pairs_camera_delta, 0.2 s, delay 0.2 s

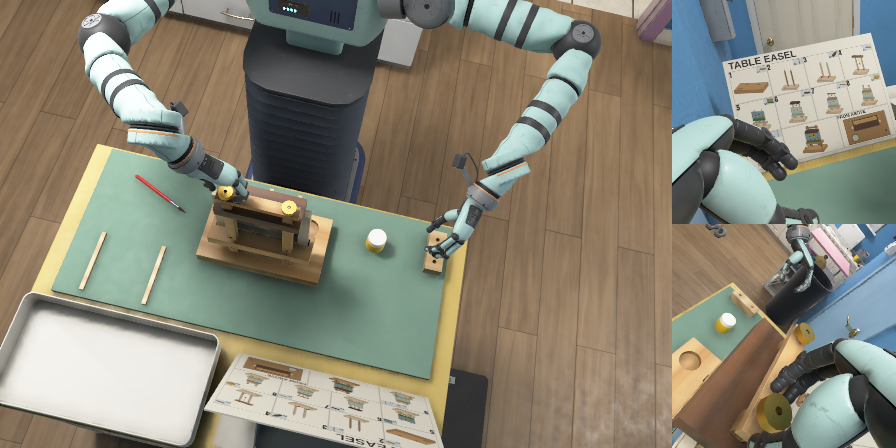R -204 -61 1092, -10 40 91, 95 30 -3, 35, tips 13 16 105, 20 63 105, 6 63 106. L 192 30 1201, -68 35 65, 5 -85 52, 34, tips 12 -16 104, 20 -62 105, 6 -63 105. Base. Camera 1312, 9 -40 -91

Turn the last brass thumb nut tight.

R: position x=+2 y=+0 z=-1 rotation rx=+2.9 ry=-12.3 rz=-29.7 grip=-11 thumb thumb_x=+0 thumb_y=+6 thumb_z=+0 index index_x=+0 index_y=-4 index_z=+0 middle middle_x=+0 middle_y=-5 middle_z=+0 | L: position x=+1 y=+0 z=+0 rotation rx=+0.0 ry=+0.0 rz=+0.0 grip=+1 thumb thumb_x=+0 thumb_y=+0 thumb_z=+0 index index_x=+0 index_y=+1 index_z=+0 middle middle_x=+0 middle_y=+0 middle_z=+0 | base forward=+0 left=+0 turn_left=+0.0
